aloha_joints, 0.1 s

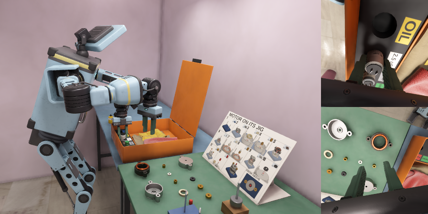R joints 113 78 -89 106 92 -95 -12, 424 -454 246, 0 -1 -100, -64 77 0, 36. L joints 95 0 -103 105 65 -69 31, 311 -123 72, 5 -24 -97, 98 20 1, 32. Torso joints 462. Base. Camera 291 -1415 642, 18 94 -28, 98 -17 5
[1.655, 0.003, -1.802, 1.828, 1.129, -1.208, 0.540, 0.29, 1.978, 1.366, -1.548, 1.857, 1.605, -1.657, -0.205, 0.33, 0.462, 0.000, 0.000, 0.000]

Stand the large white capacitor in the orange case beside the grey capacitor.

[1.655, 0.003, -1.802, 1.828, 1.128, -1.208, 0.541, 0.42, 1.978, 1.366, -1.548, 1.857, 1.605, -1.657, -0.205, 0.33, 0.462, 0.000, 0.000, 0.000]
